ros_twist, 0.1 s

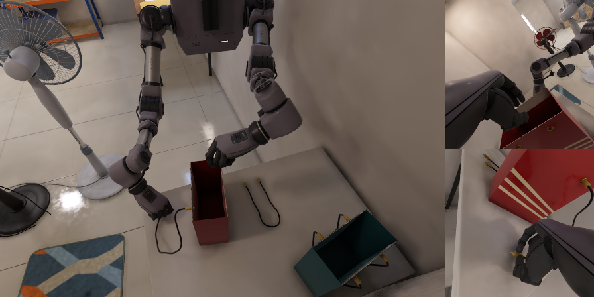R 678 -291 771, 21 -5 -98, 58 81 8, 0, tips 15 35 108, 21 54 110, 5 43 67, -11 40 59, -27 38 54. L 679 -65 1046, 9 -34 -94, 3 94 -34, 20, tips 15 -30 124, 22 -64 125, 5 -64 125, -11 -40 66, -27 -37 59. Base. Camera 1077 -118 1615, -61 10 -78, 18 98 -2

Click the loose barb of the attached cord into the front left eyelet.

right_twist: {linear: {x: -0.093, y: 0.016, z: 0.097}, angular: {x: -0.03, y: 0.39, z: -0.13}}
right_gripper: {position: 0.001}
right_thumb: {thumb_x: 0.000, thumb_y: 0.000, thumb_z: 0.000}
right_index: {index_x: 0.000, index_y: 0.000, index_z: 0.000}
right_middle: {middle_x: 0.000, middle_y: 0.000, middle_z: -0.009}
right_ring: {ring_x: 0.000, ring_y: 0.005, ring_z: -0.010}
right_little: {little_x: 0.000, little_y: 0.000, little_z: 0.000}
left_twist: {linear: {x: -0.038, y: 0.011, z: -0.051}, angular: {x: 0.00, y: 0.19, z: -0.15}}
left_gripper: {position: 0.020}
left_thumb: {thumb_x: 0.000, thumb_y: 0.000, thumb_z: 0.000}
left_index: {index_x: 0.000, index_y: 0.000, index_z: 0.000}
left_middle: {middle_x: 0.000, middle_y: 0.000, middle_z: 0.000}
left_ring: {ring_x: 0.000, ring_y: 0.000, ring_z: 0.000}
left_little: {little_x: 0.000, little_y: 0.000, little_z: 0.000}
cmd_vel: {linear: {x: 0.000, y: 0.000}, angular: {z: 0.00}}
